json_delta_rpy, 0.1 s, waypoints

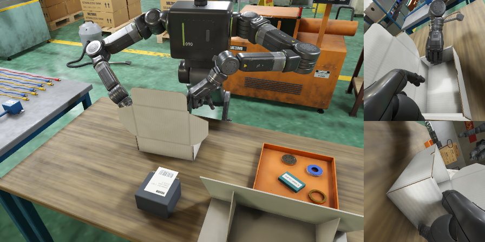R 443 -166 23, 44 16 -88, 6 98 20, 5, tips 14 43 123, 21 63 125, 4 65 125, -12 67 122, -28 70 109. L 413 74 183, 0 0 -100, -38 93 0, 96, tips 15 12 123, 24 -106 124, 7 -106 126, -10 -40 66, -21 -39 60. Base. Camera 1300 260 778, -78 -23 -59, -25 97 -4

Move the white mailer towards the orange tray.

{"right": {"position": {"x": 0.4, "y": -0.3, "z": 2.1}, "rotation": {"roll": -0.3, "pitch": 0.1, "yaw": 0.5}, "grip": 0.00, "thumb": {"thumb_x": 1.0, "thumb_y": 7.0, "thumb_z": -2.0}, "index": {"index_x": 0.0, "index_y": -4.0, "index_z": -1.0}, "middle": {"middle_x": 0.0, "middle_y": -2.0, "middle_z": 0.0}, "ring": {"ring_x": 0.1, "ring_y": -1.7, "ring_z": -0.5}, "little": {"little_x": 0.0, "little_y": -0.5, "little_z": 0.0}}, "left": {"position": {"x": 0.1, "y": -0.8, "z": -0.1}, "rotation": {"roll": 0.0, "pitch": -0.2, "yaw": -0.3}, "thumb": {"thumb_x": 0.0, "thumb_y": -7.0, "thumb_z": 2.0}, "index": {"index_x": 0.0, "index_y": 3.0, "index_z": 1.0}, "middle": {"middle_x": 0.0, "middle_y": 3.0, "middle_z": 0.0}, "ring": {"ring_x": 0.3, "ring_y": -0.1, "ring_z": 0.3}, "little": {"little_x": 0.5, "little_y": 0.2, "little_z": -0.1}}, "base": {"forward": 0.4, "left": 0.8, "turn_left": 0.0}}
